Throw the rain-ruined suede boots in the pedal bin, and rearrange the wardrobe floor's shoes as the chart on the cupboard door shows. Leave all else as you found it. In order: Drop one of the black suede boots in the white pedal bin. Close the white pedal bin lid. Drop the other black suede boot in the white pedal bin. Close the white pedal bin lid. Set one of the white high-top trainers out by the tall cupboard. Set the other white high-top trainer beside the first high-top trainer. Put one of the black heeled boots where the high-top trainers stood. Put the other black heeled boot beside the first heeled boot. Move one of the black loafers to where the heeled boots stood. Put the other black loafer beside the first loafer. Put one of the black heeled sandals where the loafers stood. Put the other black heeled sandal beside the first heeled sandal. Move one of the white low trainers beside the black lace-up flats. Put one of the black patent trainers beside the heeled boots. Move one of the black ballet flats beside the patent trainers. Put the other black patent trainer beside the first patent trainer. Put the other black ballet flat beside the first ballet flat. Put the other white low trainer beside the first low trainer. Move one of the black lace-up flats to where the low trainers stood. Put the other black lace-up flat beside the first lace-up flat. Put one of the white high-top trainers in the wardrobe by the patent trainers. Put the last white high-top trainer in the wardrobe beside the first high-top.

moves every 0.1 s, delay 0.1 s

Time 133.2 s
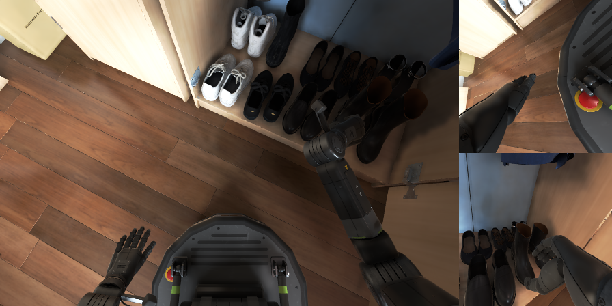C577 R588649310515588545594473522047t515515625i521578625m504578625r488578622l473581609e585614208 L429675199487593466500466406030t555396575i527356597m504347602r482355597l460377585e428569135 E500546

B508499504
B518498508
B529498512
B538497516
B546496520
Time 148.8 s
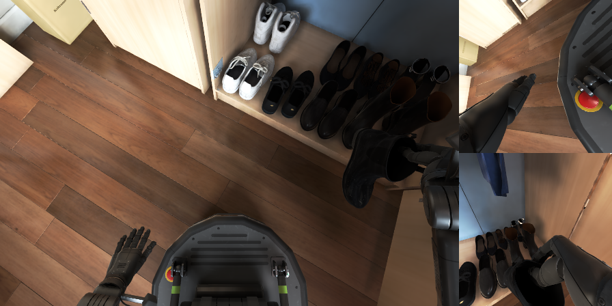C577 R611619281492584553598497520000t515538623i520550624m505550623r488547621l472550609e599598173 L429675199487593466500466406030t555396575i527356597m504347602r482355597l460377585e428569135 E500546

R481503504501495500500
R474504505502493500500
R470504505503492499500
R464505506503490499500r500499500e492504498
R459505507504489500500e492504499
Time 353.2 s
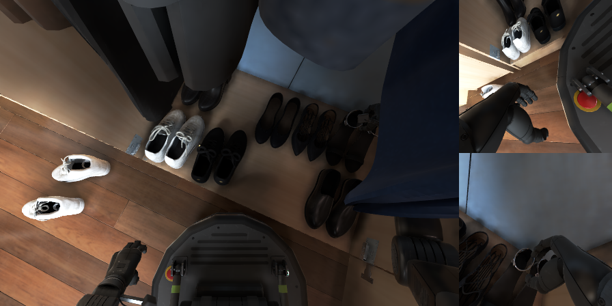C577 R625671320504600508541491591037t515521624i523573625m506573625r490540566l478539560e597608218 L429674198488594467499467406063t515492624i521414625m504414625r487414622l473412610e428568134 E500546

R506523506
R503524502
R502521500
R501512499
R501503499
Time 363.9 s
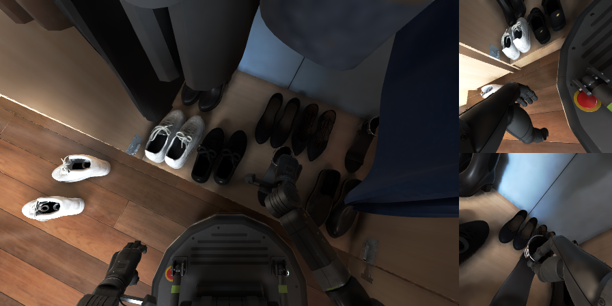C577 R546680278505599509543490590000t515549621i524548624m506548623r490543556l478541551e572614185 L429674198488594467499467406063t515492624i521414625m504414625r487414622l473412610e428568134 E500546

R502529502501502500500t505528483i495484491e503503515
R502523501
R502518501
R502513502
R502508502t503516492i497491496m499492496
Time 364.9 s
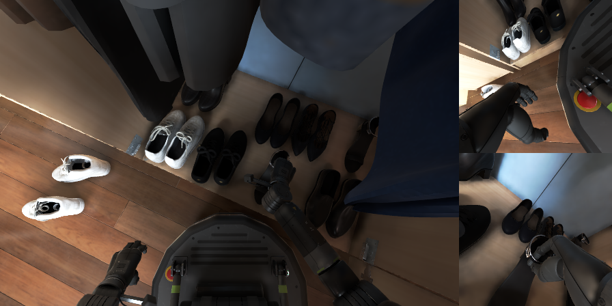C577 R547697280505599510545489589000t515549621i524551625m505549623r490543556l478541551e571616192 L429674199488594467499467406063t515492624i521414625m504414625r487414622l473412610e428568134 E500546

Rt499482503i500512501m501515502r500499504l500499503
Rt499474503i501516501m500519502r500497504l501498506
Rt499478502i500517500m500518501r500499506
Rt500488501i499511500m500510500r500499503
Rt501495501m501505500r500500502l500500503
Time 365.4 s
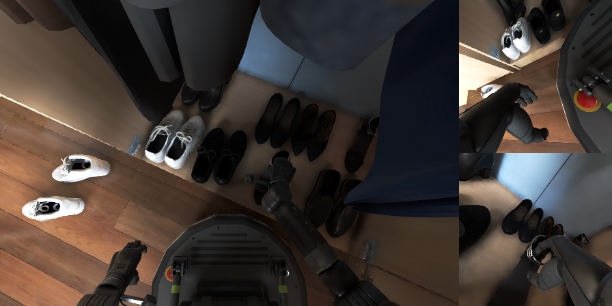C577 R547697280505599510545489589027t514526624i525567626m505568625r490540561l479539556e571616192 L429674199488594467499467406063t515492624i521414625m504414625r487414622l473412610e428568134 E500546

Rr500500502l500500502
hold
Rr500500502l500500501
R500497500r500500502
R500492500
R500485499
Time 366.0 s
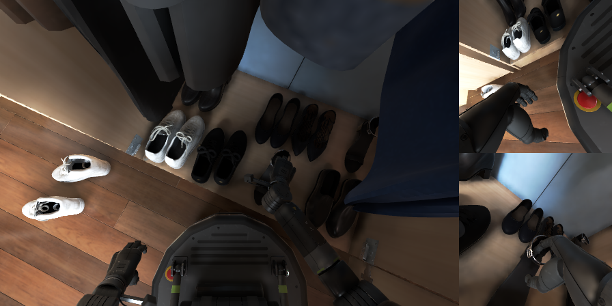C577 R547697280505599510545489589037t515521625i524573626m506573625r490540565l478539559e571616192 L429674199488594467499467406063t515492624i521414625m504414625r487414622l473412610e428568134 E500546

R500480499
R500477500
R500475500
R500475500e508498496
R500478500
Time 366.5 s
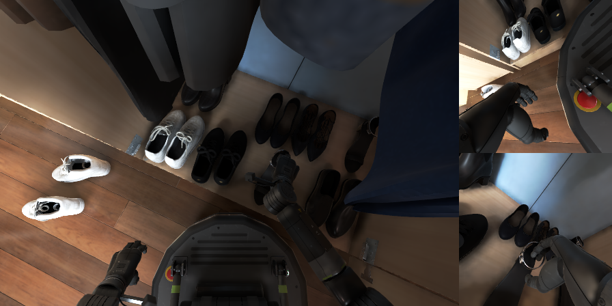C577 R547686279505599510545489589037t515521625i524573626m506573625r490540566l478539559e573615189 L429674199488594467499467406063t515492624i521414625m504414625r487414622l473412610e428568134 E500546

R500483500
hold
hold
hold
hold
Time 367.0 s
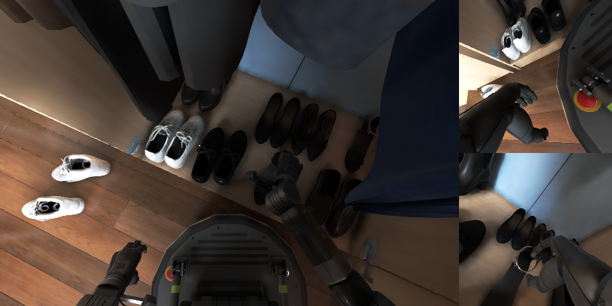C577 R547679279505599510545489589037t515521625i524573626m506573625r490540566l478539559e576614188 L429674198488594467499467406063t515492624i521414625m504414625r487414622l473412610e428568134 E500546

hold
R504498501499500500500
R511497502498500500500e500499498
R519495504497500500500e498499495
R526493504496500500500e497499493
R534491504495501500500e497498492
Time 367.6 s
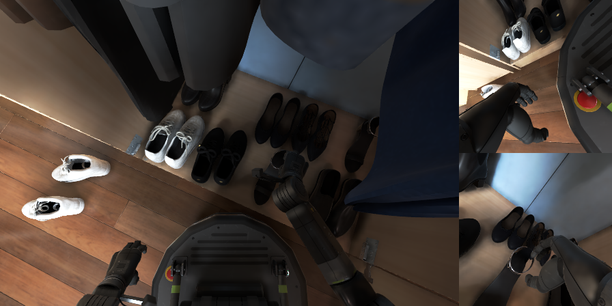C577 R553678280505600506545492589037t515521625i524573626m506573625r490540566l478539559e575614187 L429674198488594467499467406063t515492624i521414625m504414625r487414622l473412610e428568134 E500546

R541488503496500500500e496497490
R547484502497499499500e497497489
R551481499498499498500e497497488
R553478497499498498500e496497488
R553477493500497497500e496496487
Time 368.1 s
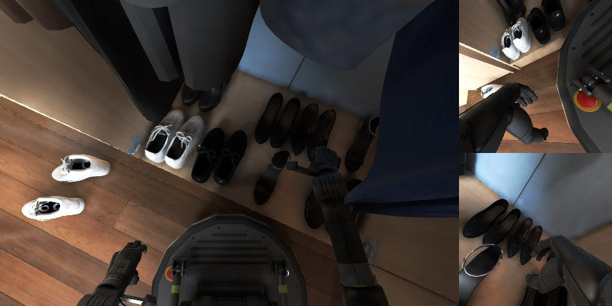C577 R577670281506600500544497590037t515521625i524573626m506573625r490540566l478539559e574613182 L429674198488594467499467406063t515492624i521414625m504414625r487414622l473412610e428568134 E500546

R552475491501497495500e496496488
R547475490502498494500e496496489
R542476489502498494500e496496490
R534479490502498494500e497497492
R524484493502498495500e497498494
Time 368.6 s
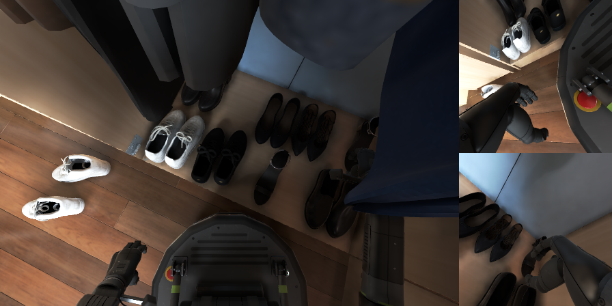C577 R602658276515599503539491592037t515521625i524573626m506573625r490540566l478539559e572611176 L429674199488594467499467406063t515492624i521414625m504414625r487414622l473412610e428568134 E500546

R515491495e498499497
R507495497e499500499
R502498499500500499500e499500500
hold
hold
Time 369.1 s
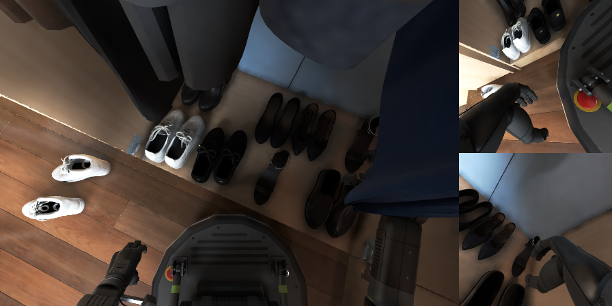C577 R608654275518598505538488592037t515521625i524573626m506573625r490540566l478539559e572610174 L429674199488594467499467406063t515492624i521414625m504414625r487414622l473412610e428568134 E500546

hold
hold
R505505508500499500500e512500506
R511511516e520502514
R517515522499499500500e521504522
R520516525499498500500e519505527
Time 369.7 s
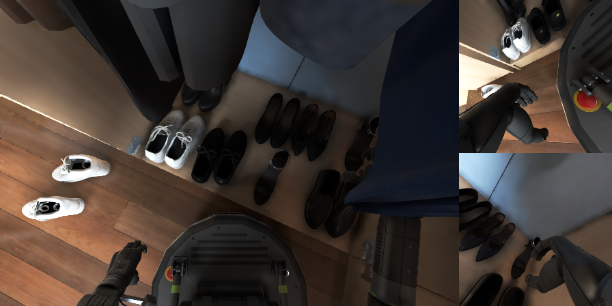C577 R610657278518598505537489592037t515521625i524573626m506573625r490540566l478539559e576610177 L429674199488594467499467406063t515492624i521414625m504414625r487414622l473412610e428568134 E500546

R525517530499498500500
R530518533499498500500
R535516536
R538513535500500499500
R539511532500501499500
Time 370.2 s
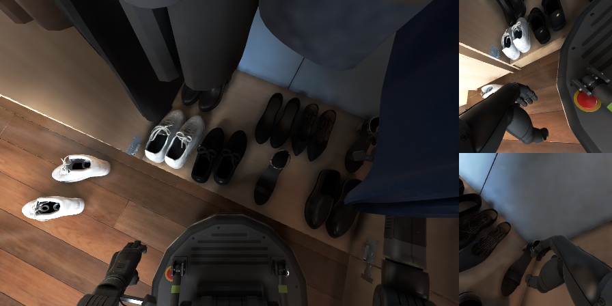C577 R624667294518598503534491594037t515521625i524573626m506573625r490540566l478539559e588612195 L429674198488594467499467406063t515492624i521414625m504414625r487414622l473412610e428568134 E500546

R539510530
R535512527500502499500
R529515523501502499500
R522516518501502499500
R516516513
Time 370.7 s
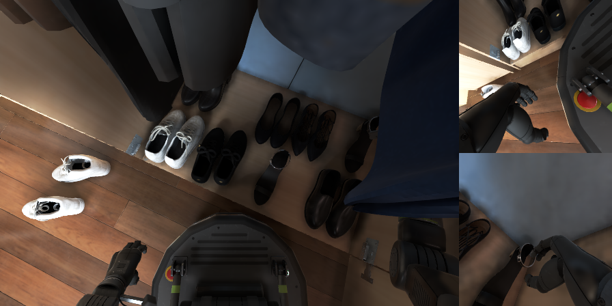C577 R644674310519598503536491593037t515521625i524573626m506573625r490540566l478539559e597608216 L429674198488594467499467406063t515492624i521414625m504414625r487414622l473412610e428568134 E500546

R508518509
R503518506
R500511503
hold
hold
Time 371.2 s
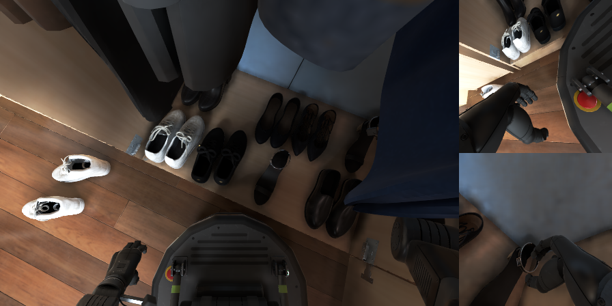C577 R648683315520598503537490592037t515521625i524573626m506573625r490540566l478539559e598606228 L429674198488594467499467406063t515492624i521414625m504414625r487414622l473412610e428568134 E500546

hold
R500499499
hold
R501502499
R502508499
R502515499
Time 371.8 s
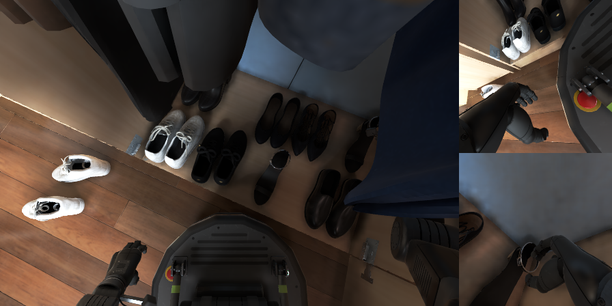C577 R648684314520598503537490592037t515521625i524573626m506573625r490540566l478539559e598606228 L429674198488594467499467406063t515492624i521414625m504414625r487414622l473412610e428568134 E500546

R502518499
R501518499
R500515500
R501509499
hold
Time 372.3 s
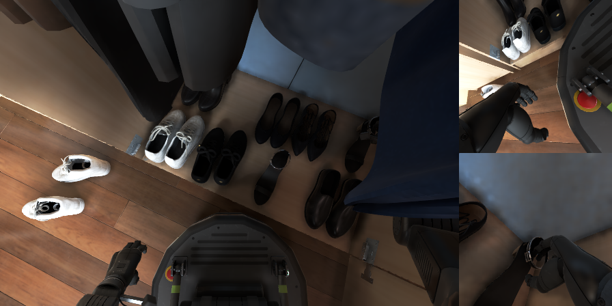C577 R649693314520598503537490592037t515521625i524573626m506573625r490540566l478539559e598602238 L429674198488594467499467406063t515492624i521414625m504414625r487414622l473412610e428568134 E500546

hold
hold
Rt500506500i500494500m500495500
hold
Ri500494500m500495500
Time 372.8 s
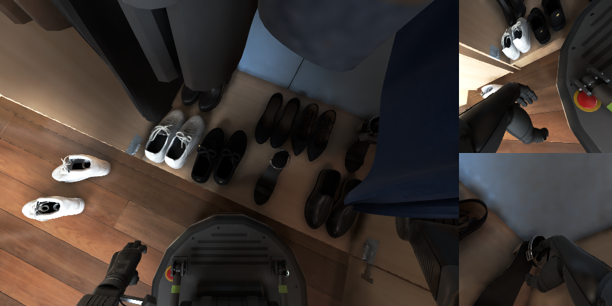C577 R649694314520598503537490592032t515524625i524570626m506571625r490540566l478539559e598601239 L429674198488594467499467406063t515492624i521414625m504414625r487414622l473412610e428568134 E500546

Rt500505500i500494500m500495500
Rt500505500i500494500m500495500
Rt500505500i500494500m500495500
Rt500505500i500493500m500495500
Rt500505500i500494500m500495500
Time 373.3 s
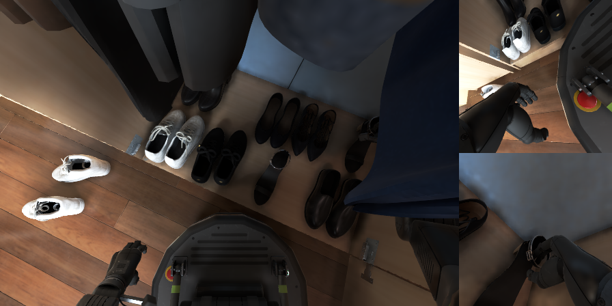C577 R649695314520598503537490592016t515531625i524561626m506563625r490540566l478539559e598601239 L429674198488594467499467406063t515492624i521414625m504414625r487414622l473412610e428568134 E500546

Rt500505500i500493500m500495500
Rt499505500i500493500m500495500
Rt499505500i500494499m500495500
Rt500505500i500497499m500495500
R499496499m500495500
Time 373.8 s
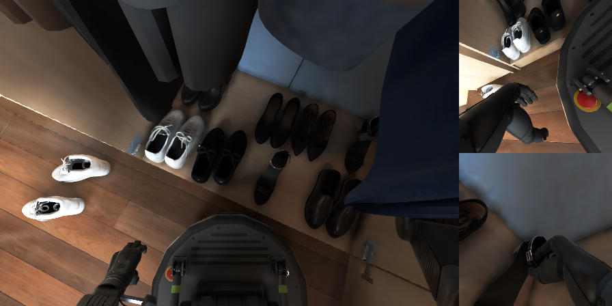C577 R649695314520598503537490592000t515538625i524552626m506555625r490540566l478539559e598601239 L429674198488594467499467406063t515492624i521414625m504414625r487414622l473412610e428568134 E500546

R499489499t501509497i499495498m500497498
R499481498t502523490i496487495m499492495r500500498l501500498
R499473497t503529485i495484493m499489492r500500497
R499466496t503526487m499490494l501501497
R499460496t505527486i496484492m499489493r500500497
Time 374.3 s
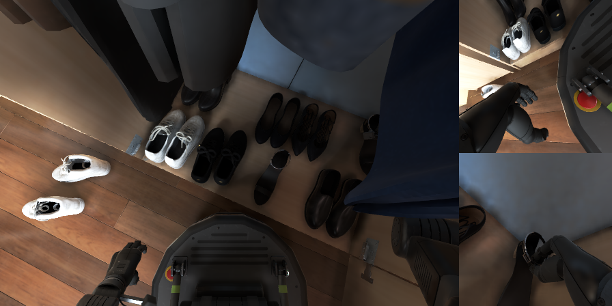C577 R649687313520598503537490592000t514544623i523550625m507552624r490540564l479539558e598605230 L429674198488594467499467406063t515492624i521414625m504414625r487414622l473412610e428568134 E500546

R499455497t505530483i495483492m498487493r500500497l501500498
R499454499t506533480i494481490m497486491r500500497l500500498
R499456500r500500497l500500498
R499463500m499486492l500500498
R499475500i494483491r500501497l500501498
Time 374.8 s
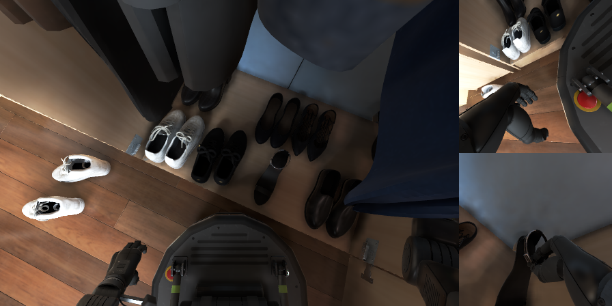C577 R649665312520598503537490592000t515546622i524548625m507551623r490540560l479540554e601606217 L429674198488594467499467406063t515492624i521414625m504414625r487414622l473412610e428568134 E500546

R500487500l500501498
Ri494482491
Rr499501499l500501499
Rl500501499
Rr499501499
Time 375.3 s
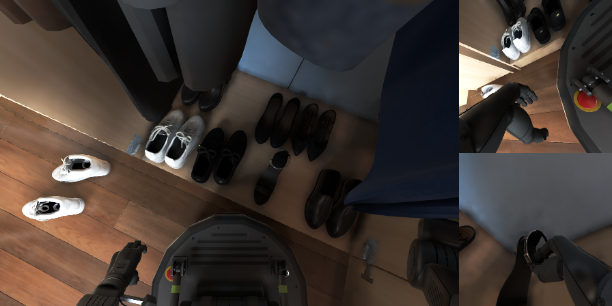C577 R648661312520598503537490592000t514546622i523549625m506551623r490541557l478541552e603605216 L429674198488594467499467406063t515492624i521414625m504414625r487414622l473412610e428568134 E500546

Rr500501499
Rr500502499
R499497499
hold
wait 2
R490498496499501500500
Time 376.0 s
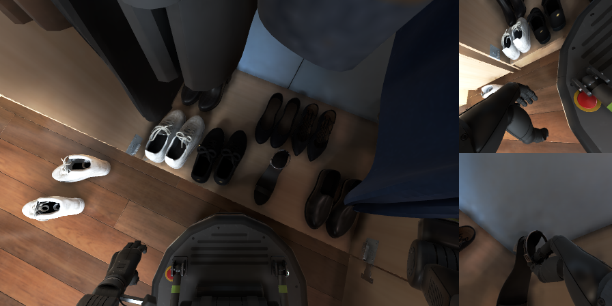C577 R648661312520598503537490592000t514546622i523549625m506551623r490543556l478542551e603605215 L429674198488594467499467406063t515492624i521414625m504414625r487414622l473412610e428568134 E500546

R478499492498501501500
R467500487497502501500
R462500483496503501500
R456501480495503501500
R453502478495503499500
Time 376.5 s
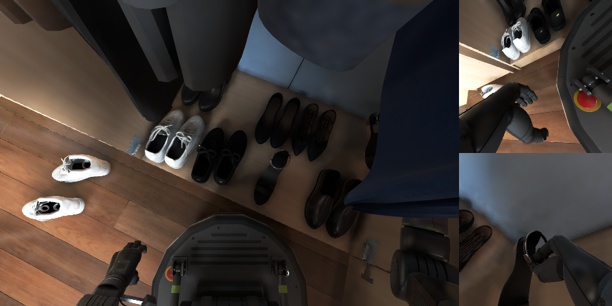C577 R634661305518598497541495591000t514546622i523549625m506551623r490543556l478542551e596609210 L429674198488594467499467406063t515492624i521414625m504414625r487414622l473412610e428568134 E500546

R452503476496502498500
R452504475497500497500
R452505475498499496500
R452506475499498496500
R451504473500498497500e478500469
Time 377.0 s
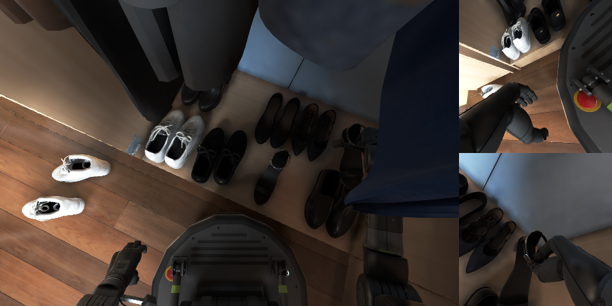C577 R609664292523597491542498591000t514546622i523549625m506551623r490543556l478542551e581615197 L429674198488594467499467406063t515492624i521414625m504414625r487414622l473412610e428568134 E500546

R452502473502498498500e491494467
R453499473503498500500e496492468
R452497472503498501500e498490469
R455495473504499502500e500489472
R457494474505501503500e499489475
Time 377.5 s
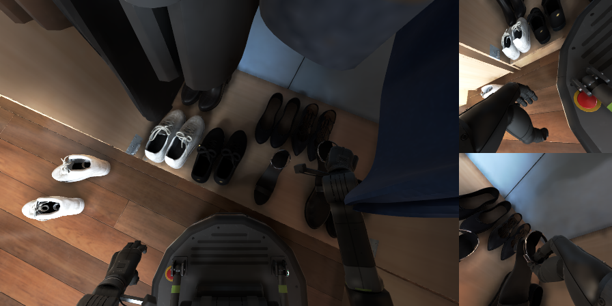C577 R583665278525597496538493592000t514546622i523549625m506551623r490543556l478542551e574612181 L429674199488594467499467406063t515492624i521414625m504414625r487414622l473412610e428568134 E500546

R464498478504504503500e497493482
R471502482503507503500e497496491
R480509489502510502500e495501500
R488515495502513501500e491506507
R493521499501516501500e488509514
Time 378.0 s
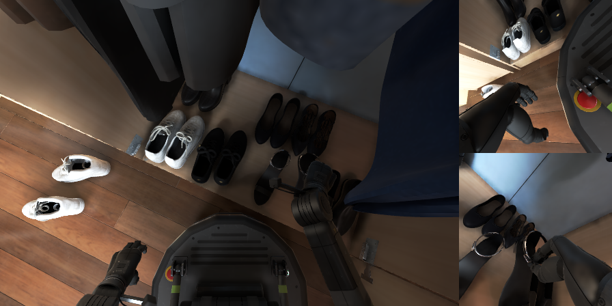C577 R568667269521598500550489586000t514546622i523549625m506551623r490543556l478542551e573609173 L429674199488594467499467406063t515492624i521414625m504414625r487414622l473412610e428568134 E500546

R497523502500517500500e490510519
R498525503500516500500e496510523
R499527502500512500500e504508523
R500528501500509500500e511506523
R500527501500506500500e508504519
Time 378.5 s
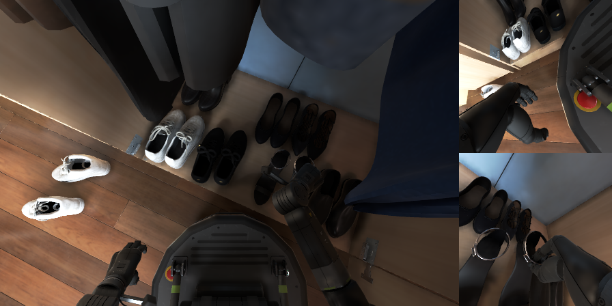C577 R566681269520598495571489570000t514546622i523549625m506551623r490543556l478542551e570614183 L429674198488594467499467406063t515492624i521414625m504414625r487414622l473412610e428568134 E500546

R502526501e501503513
R503524501e498503509
R504519501e500502507
R505515501e505501508
R505512501e506501508
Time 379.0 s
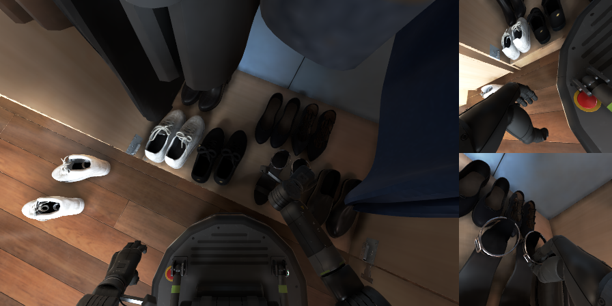C577 R567694270520598495573489567000t514547622i523549625m506551623r490543556l478542551e571616190 L429674199488594467499467406063t515492624i521414625m504414625r487414622l473412610e428568134 E500546

R505509500t504524487i496485493m499489494
R503505501t501508497i499495498m500497498
R501501501t500499500i500501500m500501500
Rt500498500i500501500m500501500
Rt500498500i500502500m500501500
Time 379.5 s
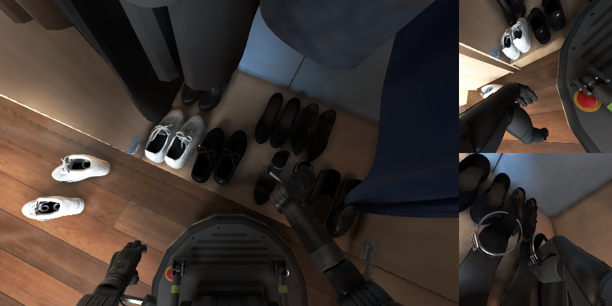C577 R569697270520598495573489567000t515545622i524551626m507552624r490543556l478542551e573616192 L429674198488594467499467406063t515492624i521414625m504414625r487414622l473412610e428568134 E500546

Rt500498500i500502500m500502500
Rt500494501i500507500m500506500r500499501l500499501
Rt500486501i500517500m500512501r500500503l500500503
Rt500480502i500520499m500517501r500499504l500499503
Rt500483501i500516499m500514501r500497505l501498506
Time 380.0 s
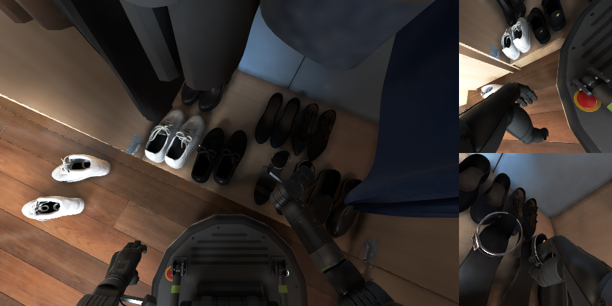C577 R569697270520598495573489567012t515535623i524563626m507561624r490543558l478541553e573616192 L429674198488594467499467406063t515492624i521414625m504414625r487414622l473412610e428568134 E500546

Rt500489501i500507500r500498506l501499503
Rr500500504l500500503
Rr500501503l500500502
Ri500499500r500500502
R500498500
R500494500r500499501l501500501
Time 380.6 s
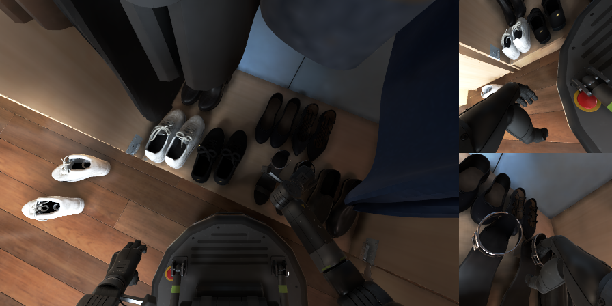C577 R569697270520598495573489567037t515521625i524574625m507572625r490541565l478540558e573616192 L429674198488594467499467406063t515492624i521414625m504414625r487414622l473412610e428568134 E500546

R500488500
R500482499l500499501
R501478499
R501475500
R500475500
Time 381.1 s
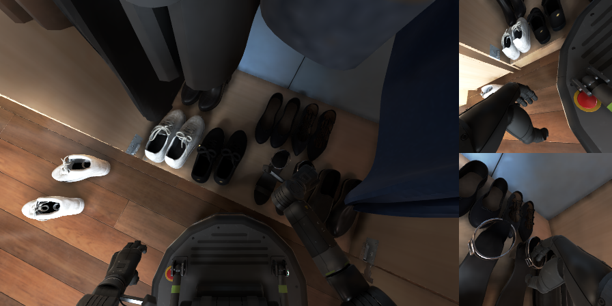C577 R569690270520598495573489567037t515521625i524573625m507573625r490540566l478539560e574615190 L429674198488594467499467406063t515492624i521414625m504414625r487414622l473412610e428568134 E500546

R500477499l501500500e506497496
R500480500
R500488500
hold
hold
